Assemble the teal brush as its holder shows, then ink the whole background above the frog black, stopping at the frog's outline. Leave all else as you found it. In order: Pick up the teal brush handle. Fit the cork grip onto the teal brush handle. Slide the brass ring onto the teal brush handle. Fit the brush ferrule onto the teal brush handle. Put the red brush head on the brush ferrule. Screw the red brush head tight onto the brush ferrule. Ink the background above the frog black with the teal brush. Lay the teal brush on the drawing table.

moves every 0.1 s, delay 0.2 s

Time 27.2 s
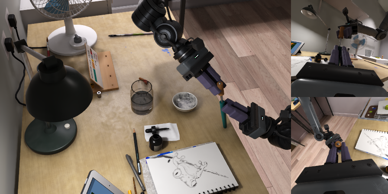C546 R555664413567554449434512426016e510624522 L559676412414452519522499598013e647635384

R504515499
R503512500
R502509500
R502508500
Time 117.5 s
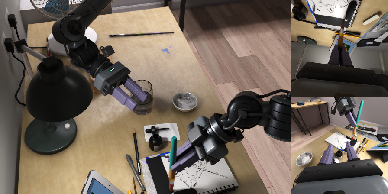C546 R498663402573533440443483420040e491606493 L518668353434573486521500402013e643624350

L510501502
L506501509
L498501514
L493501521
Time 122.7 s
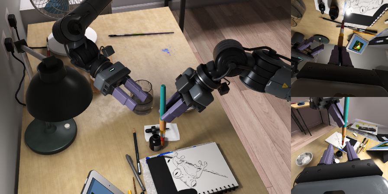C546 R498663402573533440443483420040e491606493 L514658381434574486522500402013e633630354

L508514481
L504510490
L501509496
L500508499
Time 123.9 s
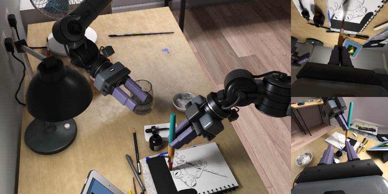C546 R498663402573533440443483420040e491606493 L518668373433573485522500402013e642628357

L492502520
L493502520
L504502510
L515502499
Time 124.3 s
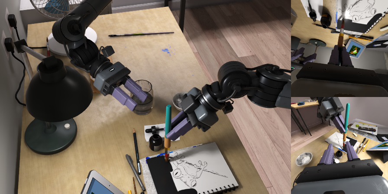C546 R497663402573533440443483420040e491606493 L515668380433573485522500402013e636631359

L513502494
L504502493
L499502492
L501502490
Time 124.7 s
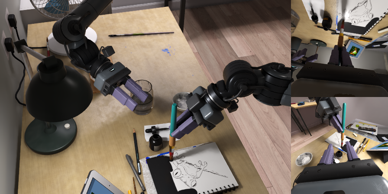C546 R498663402573533440443483420040e492606493 L519668379433573486522500402013e641629358

L507502487
L511502485
L505501489
L497501494
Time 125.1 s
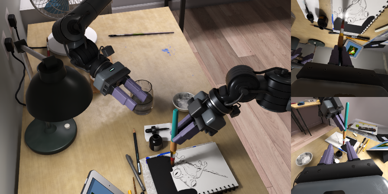C546 R497663402573533440443483420040e491606493 L521668374433573486521500402013e644626356

L493501495
L495501494
L496501492
L496501491
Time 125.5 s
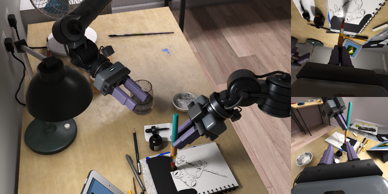C546 R497663402573533440443483420040e491606493 L519668371434573485521500402013e643627356

L497502491
L500502491
L502502491
L504502490
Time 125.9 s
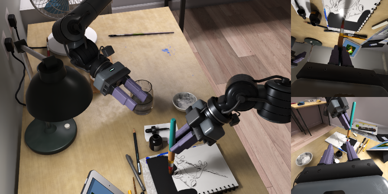C546 R497663402573533440443483420040e491606493 L518668368433573486521500402013e643627355

L506502491
L509502493
L511502496
L513502499
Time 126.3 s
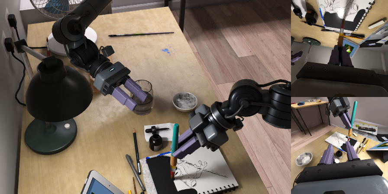C546 R497663402573533440443483420040e491606493 L520668364433573486522500402013e645625354

L509502498
L505502496e502495494
L506502493
L510502491
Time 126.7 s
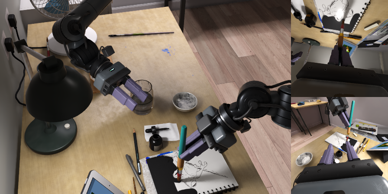C546 R498663402573533440443483420040e491606493 L523668363433573486521501402013e649623353

L510502492
L508502492
L507502492
L508502493
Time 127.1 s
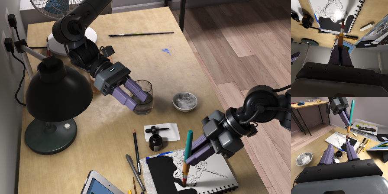C546 R498663402573533440443483420040e491606493 L527668359433573486521500402013e652618349

L509502494
L509502497
L510502499
L508502500
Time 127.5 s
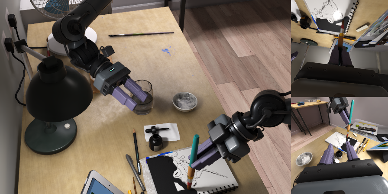C546 R498663402573533440443483420040e491606493 L530668356433573486521500402013e654616348

L500501499
L491501497
L483501499
L481501504
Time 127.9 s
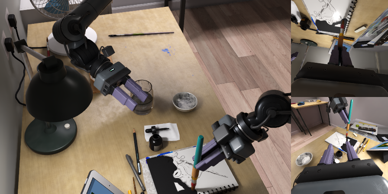C546 R498663402573533440443483420040e491606493 L531668355434573485522500402013e656614347

L485501509
L489501513
L489501517
L488501516
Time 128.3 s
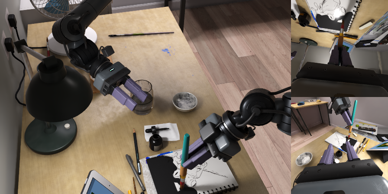C546 R497663402573533440443483420040e491606493 L524668357434573485522500402013e649619349

L496502501
L505502484
L509502476
L508501478
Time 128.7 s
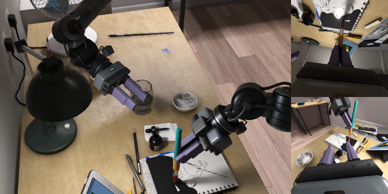C546 R497663402573533440443483420040e491606493 L521668359433573485522500402013e647622350

L505496487
L502490496
L500482500
L499478501
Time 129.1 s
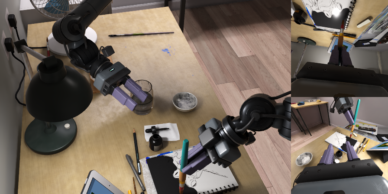C546 R498663402573533440443483420040e491606493 L524666353434574486521500402013e648619347

L499478501
L499480501
L500487501
L500494500
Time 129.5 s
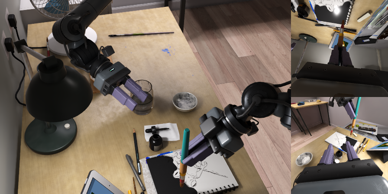C546 R498663402573533440443483420040e491606493 L523657353434573485522500402013e646618344

hold
hold
hold
hold
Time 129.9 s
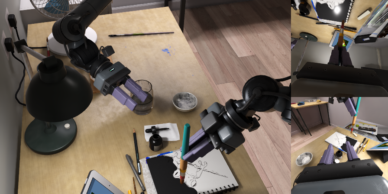C546 R498663402573533440443483420040e491606493 L523655353434573485522500402013e646618344

hold
hold
hold
hold
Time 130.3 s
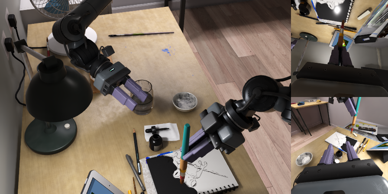C546 R498663402573533440443483420040e491606493 L523655353434573485522500402013e646618344

L500493500
L501488504499501500500
L506491519497507499500
L512498537495514498500
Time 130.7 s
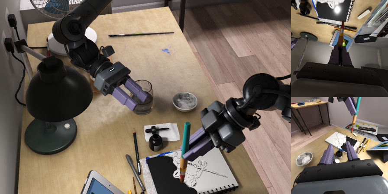C546 R498663402573533440443483420040e491606493 L524652354434573485521499402013e645617343

L517505549490524497500
L518509554487534498500
L518510555485540500500
L518511554483543502500
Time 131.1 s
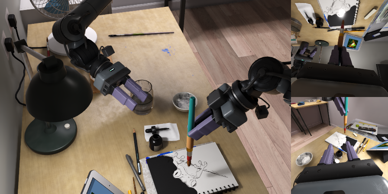C546 R498663402573533440443483420040e491606493 L530654374433575499486485402013e649615343

L518512554483544504500
L519511554483544506500
L519511553482544508500
L518511553481544511500
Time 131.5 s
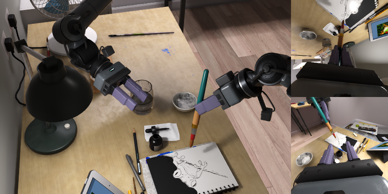C546 R498663402573533440443483420040e491606493 L538659397436574523432461437013e652614344

L516512553481543513500
L514513554481543515500
L508513555481541518500
L502514555481539520500
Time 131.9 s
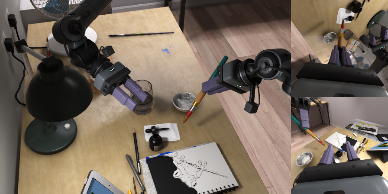C546 R498663402573533440443483420040e491606493 L546664421444572542422437503013e650619349

L494515553480537521500
L486516550479536522500
L477516546478534523500
L469515542478533525500
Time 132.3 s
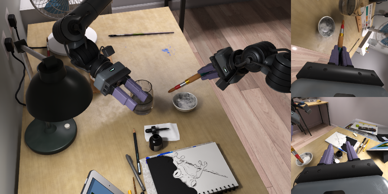C546 R498663402573533440443483420040e491606493 L544670442448569551456428553013e645627357

L463515538477533526500
L459515533476533526500
L458516530475534527500
L459519528476533526500
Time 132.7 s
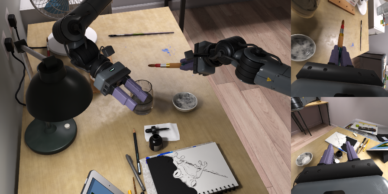C546 R498663402573533440443483420040e491606493 L528678462449568553524452584013e619638368

L462524526479529523500
L468528522483524518500
L481529512490515511500
L494527503496506504500
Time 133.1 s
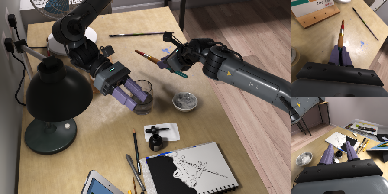C546 R498663402573533440443483420040e491606493 L513687473449567554567490574013e598638371

L501520499499502501500e493498501
L500511499e493497498
L499507498e495498499
L500506499
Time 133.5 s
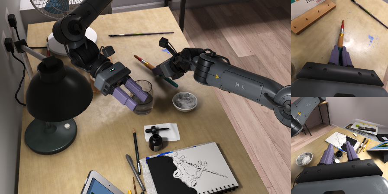C546 R498663402573533440443483420040e492606493 L510697475450567555574500567013e589636374

L501505500
L500504500
hold
hold
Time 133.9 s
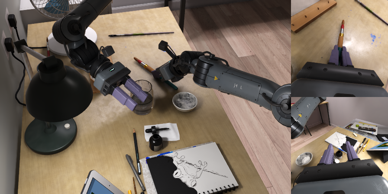C546 R498663402573533440443483420040e491606493 L510699475450567555574500567013e588636374

L500501500500500500514
hold
hold
hold
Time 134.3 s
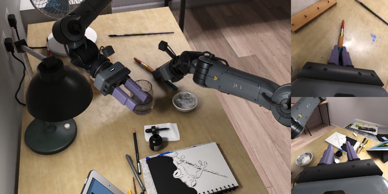C546 R498663402573533440443483420040e491606493 L510699475450567555574500567013e588636375

hold
hold
L498500498
L499496498
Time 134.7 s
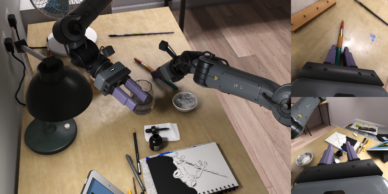C546 R498663402573533440443483420040e491606493 L511699475450567555574500567027e588636375

L499490499500499500524
L501484499
L502478498
L505472494
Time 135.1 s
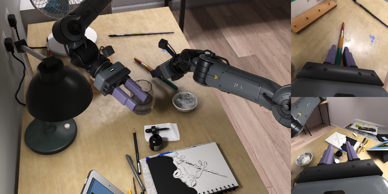C546 R498663402573533440443483420040e491606493 L510696475450567555574500568027e588636374

L508467492
L510464490
L510463489e507497485
L508470491e506498489
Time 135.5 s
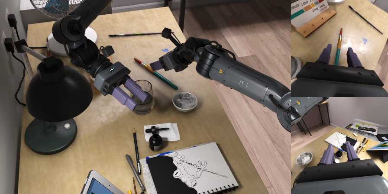C546 R498663402573533440443483420040e491606493 L513683472450567555574500568051e589634368

L506480494e503498493
L503489497e501499496
L501495499e500500499
hold
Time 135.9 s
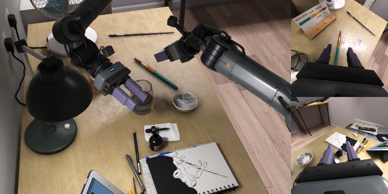C546 R498663402573533440443483420040e491606493 L516671468450567555574500568051e592633362

hold
hold
hold
hold
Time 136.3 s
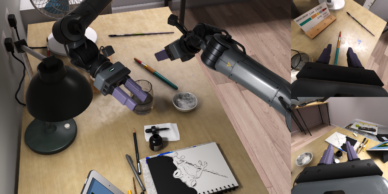C546 R498663402573533440443483420040e491607493 L516671468450567555574500568051e592633362

hold
hold
hold
hold
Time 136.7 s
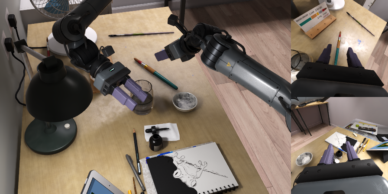C546 R498663402573533440443483420040e491607493 L516671468450567555574500568051e592633362

hold
hold
hold
hold
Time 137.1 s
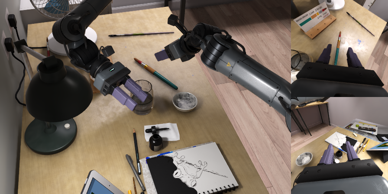C546 R498663402573533440443483420040e491607493 L516671468450567555574500568051e592633362

hold
hold
hold
hold
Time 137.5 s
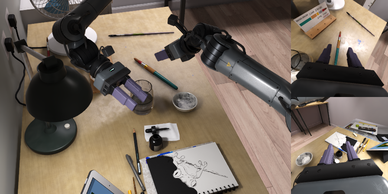C546 R498663402573533440443483420040e491607493 L516671468450567555574500568051e592633362

done
